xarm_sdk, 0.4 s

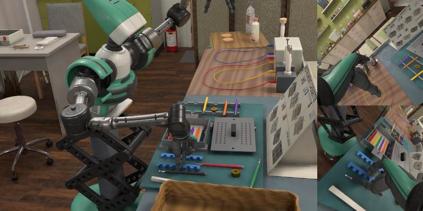R 504 -373 40, 2 -17 -99, -15 97 -17, 24, tips 15 27 124, 23 65 125, 6 66 125, -10 40 66, -21 40 59. L 479 281 410, 0 0 -100, -100 0 0, 96, tips 15 12 123, 21 -106 124, 4 -106 125, -13 -107 122, -28 -104 102. Base. Camera 893 -1366 765, -37 82 -43, 92 38 -8
right.set_servo_cartesian([504.1, -372.5, 40.4, -170.1, -0.4, -171.1])
right.set_gripper_position(212)
right.move_thumb(15.1, 26.5, 124.4)
right.move_index(23.4, 64.9, 124.6)
right.move_middle(6.4, 66.1, 124.7)
right.move_ring(-9.7, 39.9, 66.2)
right.move_little(-21.0, 39.5, 59.2)
left.set_servo_cartesian([479.2, 281.1, 409.7, -180.0, -0.1, -89.9])
left.set_gripper_position(850)
left.move_thumb(15.1, 12.0, 123.1)
left.move_index(21.1, -105.7, 124.2)
left.move_middle(4.0, -106.2, 125.3)
left.move_ring(-12.5, -106.9, 121.5)
left.move_little(-28.1, -104.4, 102.2)
base.move(0.0, 0.0, 0.0)

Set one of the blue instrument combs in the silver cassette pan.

right.set_servo_cartesian([504.3, -367.7, 34.4, -169.7, -0.1, -171.1])
right.set_gripper_position(245)
right.move_thumb(15.2, 26.3, 124.4)
right.move_index(24.4, 70.2, 126.2)
right.move_middle(6.4, 68.1, 125.8)
right.move_ring(-10.5, 40.0, 66.3)
right.move_little(-21.6, 39.5, 59.1)
left.set_servo_cartesian([480.2, 280.5, 409.3, -180.0, 0.0, -89.9])
base.move(0.1, 0.1, 0.0)
